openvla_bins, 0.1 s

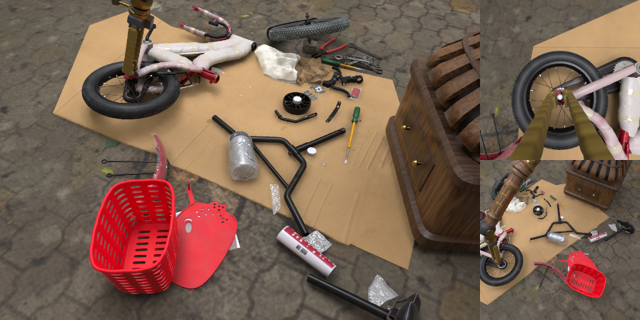R -398 -339 1458, -32 63 71, 21 -68 70, 15. Camera 1033, 1 -67 -74

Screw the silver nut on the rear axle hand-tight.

127 128 128 116 150 152 21
